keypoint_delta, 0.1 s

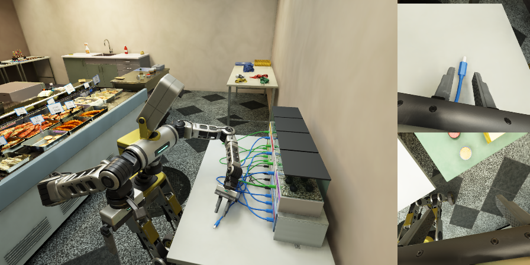R -210 550 457, 0 100 0, -50 0 -87, 110. L 91 853 821, -38 74 -55, -83 0 56, 32. Base. Camera 911, -1 45 89, 100 2 0

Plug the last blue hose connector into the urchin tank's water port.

R500501499 L492522487499501499499501499 B500500500
